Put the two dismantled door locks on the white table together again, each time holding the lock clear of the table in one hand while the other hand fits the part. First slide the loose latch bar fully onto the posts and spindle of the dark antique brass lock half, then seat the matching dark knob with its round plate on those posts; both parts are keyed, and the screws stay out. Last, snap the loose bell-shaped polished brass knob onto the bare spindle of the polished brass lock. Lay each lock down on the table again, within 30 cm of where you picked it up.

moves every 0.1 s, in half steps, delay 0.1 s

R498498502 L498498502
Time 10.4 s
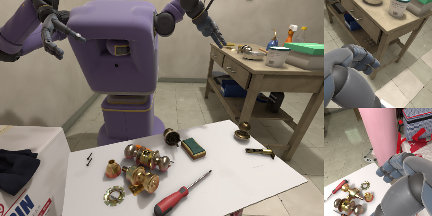C529 R429517381577563490465528411083t517489604i526592607m507592607e343528418 L561519425553568449461466414083t517511604i526408607m507408607e553446483

R500504500e508518499 L500504500e506512489
R500520498e521550493 L500518500e520536487
R500538498502500500500e529578488 L499536494502500500500e537570478
R500548500e530588485 L500554484506500499500e531572461
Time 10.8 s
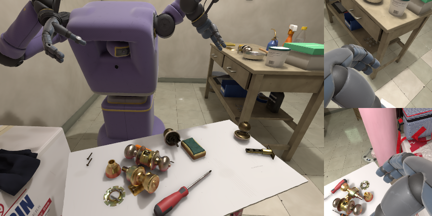C529 R429522380577563491465529411083t517489604i526592607m507592607e346537417 L561524424553568450461467414083t517511604i526408607m507408607e558454481

R500550500e528586486 L499562480508500499500e513558448
R498542502e526574484 L498554484508500499500e501544453
R499534506e526568482 L498548486506500499500e498542460
R499532506e532568481 L498548486506500499500e498542462
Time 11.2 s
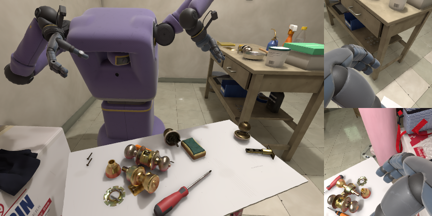C529 R429534381577563491465529411083t517489604i526592607m507592607e352554413 L561539419553571454461473412083t517511604i526408607m507408607e559465472

R501524504498500500500e537562476 L499540490506500499500e496540472
R501508506e536544483 L499518496e496524488
Re523520495
hold
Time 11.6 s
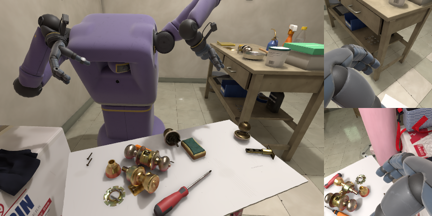C529 R429536381577563490465528411083t517489604i526592607m507592607e360563409 L561543418554572456461475412083t517511604i526408607m507408607e559470470

hold
R498500500
Rt500503501i500497500m500497500 L500498500498500502500t500497501i500503500m500503500
R509504505490492503500t500507501i500498500m500499500e484500504 L501498492491494505500t500489501i500512500m500512500
